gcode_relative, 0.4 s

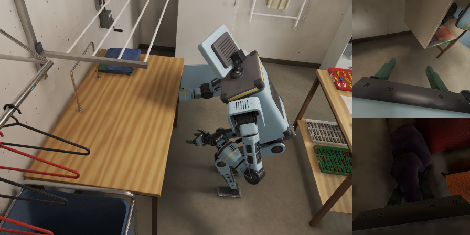R 667 -194 444, 34 35 -87, 4 -93 -37, 40. L 372 129 615, 67 -46 -58, -57 -82 -2, 80. Base. Camera 409 1405 1994, 4 -73 -69, -99 -12 6

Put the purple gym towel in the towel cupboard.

T1 G91 G1 X-0.6 Y-1.2 Z3.4 A0.2 B-0.3 C0.0 S52.6
